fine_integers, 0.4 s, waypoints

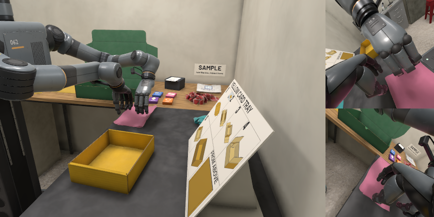R 462 100 80, 0 0 -100, 8 100 0, 37, tips 17 20 124, 26 74 124, 6 73 125, -15 73 121. L 557 112 82, -1 -1 -100, 3 100 -1, 37, tips 17 -20 123, 26 -73 125, 6 -73 125, -15 -74 121. Base. Camera 803 -809 444, -15 92 -35, 99 16 1
46249,10036,7980,1235,31371,3,3706,1657,1985,12377,2596,7357,12442,560,7325,12486,-1495,7343,12120,55676,11223,8230,-405,-31357,106,3709,1698,-1982,12322,2593,-7334,12473,560,-7350,12488,-1496,-7360,12127,0,0,0

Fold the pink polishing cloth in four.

46254,10022,7981,1136,31401,-2,3743,1673,1930,12333,2598,7283,12503,560,7319,12490,-1451,7365,12123,55728,10872,8068,-485,-31392,97,3737,1696,-1951,12308,2621,-7221,12494,560,-7346,12492,-1453,-7381,12129,-1,1,9
